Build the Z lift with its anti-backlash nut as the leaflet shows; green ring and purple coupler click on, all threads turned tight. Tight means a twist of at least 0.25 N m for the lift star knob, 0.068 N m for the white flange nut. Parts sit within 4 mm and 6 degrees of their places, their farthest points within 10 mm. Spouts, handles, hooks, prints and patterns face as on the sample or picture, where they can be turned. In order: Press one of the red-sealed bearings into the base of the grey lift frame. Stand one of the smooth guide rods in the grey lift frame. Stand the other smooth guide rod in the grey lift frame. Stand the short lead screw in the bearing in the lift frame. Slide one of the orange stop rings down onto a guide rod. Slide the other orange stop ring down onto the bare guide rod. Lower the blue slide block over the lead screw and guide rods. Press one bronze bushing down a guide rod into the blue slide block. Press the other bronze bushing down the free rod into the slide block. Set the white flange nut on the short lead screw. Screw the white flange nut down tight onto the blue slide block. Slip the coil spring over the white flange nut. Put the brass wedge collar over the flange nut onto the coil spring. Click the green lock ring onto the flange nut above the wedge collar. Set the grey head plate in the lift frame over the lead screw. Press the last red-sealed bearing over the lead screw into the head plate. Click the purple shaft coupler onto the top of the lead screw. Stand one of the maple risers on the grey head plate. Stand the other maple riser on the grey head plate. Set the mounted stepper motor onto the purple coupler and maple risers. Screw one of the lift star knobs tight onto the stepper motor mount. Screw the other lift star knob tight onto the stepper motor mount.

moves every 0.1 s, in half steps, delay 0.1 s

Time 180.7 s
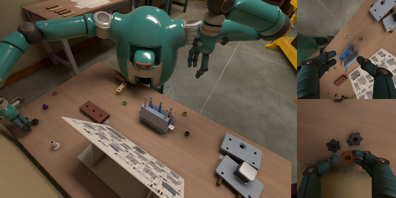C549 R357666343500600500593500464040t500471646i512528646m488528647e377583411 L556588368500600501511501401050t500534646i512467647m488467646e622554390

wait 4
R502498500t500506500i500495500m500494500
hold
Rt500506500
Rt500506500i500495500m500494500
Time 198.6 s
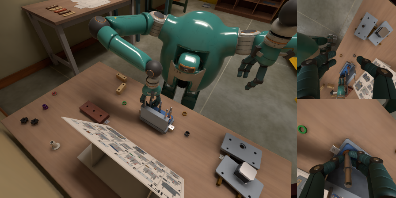C549 R514654371500600500600500509008t500487644i512512643m488511643e454574412 L601588354500600500486500401050t500534646i512467647m488467646e671554358

Ri500498499
hold
R498504501m500499500
hold
Rt500502500i500498499
Ri500497499
hold
Rt500501499
R500484500
R500458500
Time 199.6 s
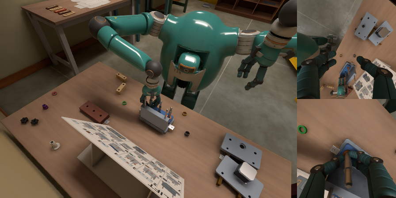C549 R514654372500600500600500509007t500487644i512512643m488511643e454574412 L601588354500600500486501401050t500534646i512467647m488467646e671554358

R500432500i500497499m500498499
R501414502500498500500t500499499i500499499m500501499
R497404499500490500500t500490500i500508501m500509501
R492404497500478500500t500488501i500512503m500512503
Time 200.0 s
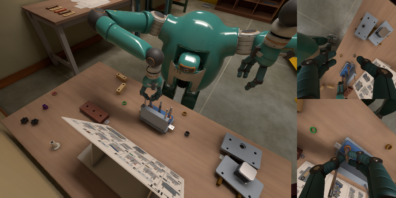C549 R513635371500600499599500512010t500485643i512512642m488512643e454565416 L601588354500600500486500401050t500534646i512467647m488467646e671554358

R470416488500468500500t500491502e497462525
R446432476501464502500t500496501i500507502m500506502
R428458467502462499500t500498501i500503502m500503501
R415482462500460500500i500502501m500502501
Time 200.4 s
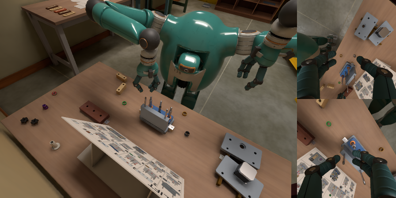C549 R505620367500600499594500534029t500476645i512522645m488522646e452559420 L601588354500600501486501401050t500534646i512467647m488467646e671554358

R410504461500460500500
R415514462500462500500
R430516467498468501500
R446514476499476503500
